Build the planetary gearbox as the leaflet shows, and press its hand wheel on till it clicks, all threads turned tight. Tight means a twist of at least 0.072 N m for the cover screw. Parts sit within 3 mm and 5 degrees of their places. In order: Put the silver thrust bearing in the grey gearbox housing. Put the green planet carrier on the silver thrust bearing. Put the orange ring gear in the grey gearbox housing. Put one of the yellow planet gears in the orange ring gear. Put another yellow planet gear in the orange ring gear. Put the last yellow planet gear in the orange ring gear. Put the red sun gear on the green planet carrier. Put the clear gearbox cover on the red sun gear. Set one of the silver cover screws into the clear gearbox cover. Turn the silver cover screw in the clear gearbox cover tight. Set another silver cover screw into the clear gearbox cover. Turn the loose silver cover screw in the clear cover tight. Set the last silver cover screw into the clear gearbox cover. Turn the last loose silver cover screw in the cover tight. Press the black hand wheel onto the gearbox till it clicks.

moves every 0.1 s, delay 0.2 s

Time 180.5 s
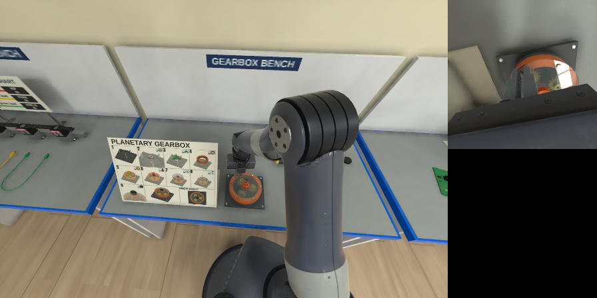C553 R519674344500600500600500502008e533548295

hold
R499499500500506500500
R499499500500513500500
R499499500500521501500
R499499500500527501500
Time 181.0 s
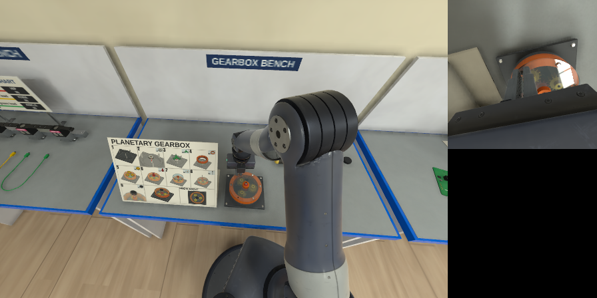C553 R519674344501600500600499496007e533548295

R499499500500530501500
R499499500500530501500
R499499500500531501500
R499499500501531501500
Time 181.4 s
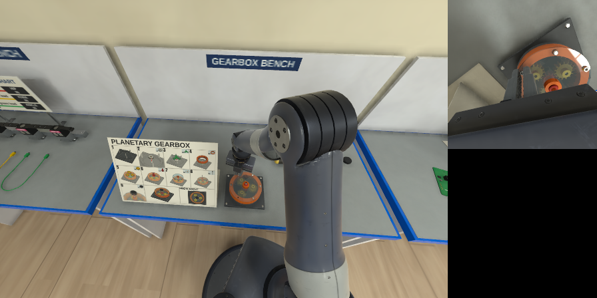C553 R519674344501600500591499458007e533548295

R499499500501531501500
R499499500500531501500
R499499500500531501500
R500499500501529501500
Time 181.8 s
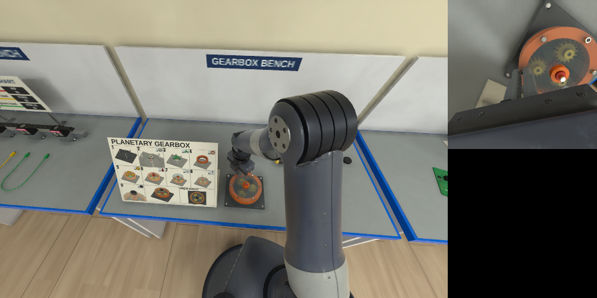C553 R519674344501600500563499422007e533548295

R501499499500490500500
hold
hold
hold
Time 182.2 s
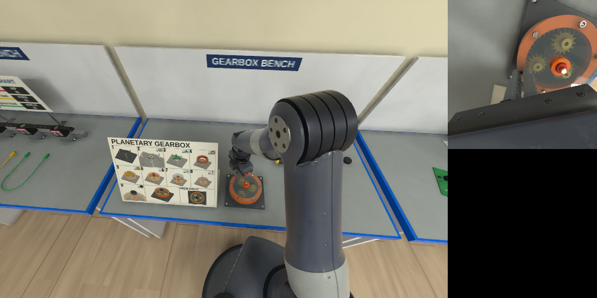C553 R519674344500600499555499417008e533548295

hold
R500499499500517500500
R501499499500535500500
R501499499500542500500
R501499499500542500500
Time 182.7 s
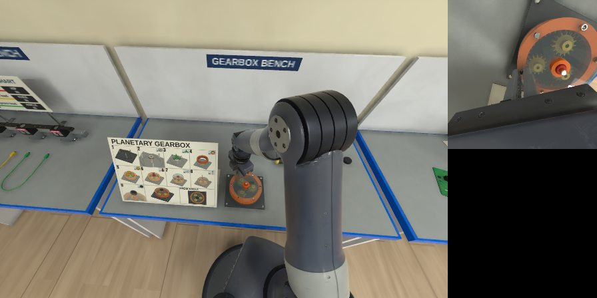C553 R519674344500600499548499412008e533548295

R501499499500541500500
R500499499500541500500
R500499499500538500500
R500499499500533500500
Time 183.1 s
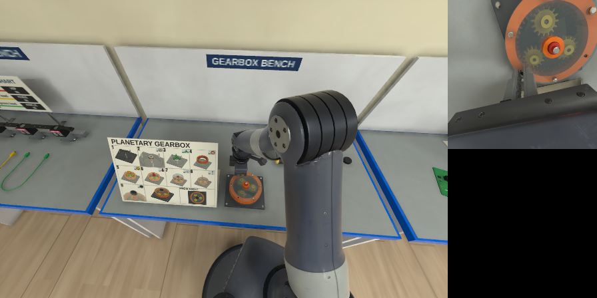C553 R519674344501600499488499401008e533548295

R501499499500520500500
hold
hold
R501499498500500500510
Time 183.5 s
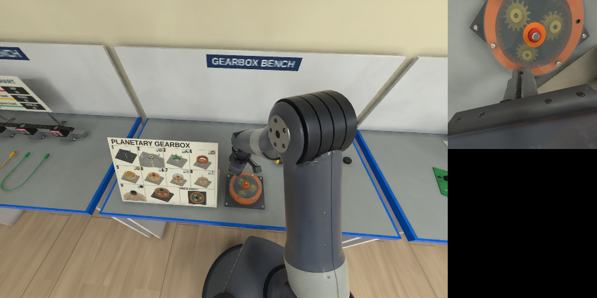C553 R519674344501600499445500417008e533548295

R501499498500500500508
R500499499
hold
hold
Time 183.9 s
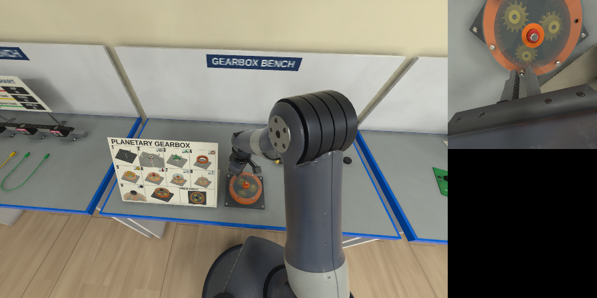C553 R519674344501600499444500417016e533548295

hold
R505492500500499500509
R513484500
R528483501501497501500
R542487502500495500500
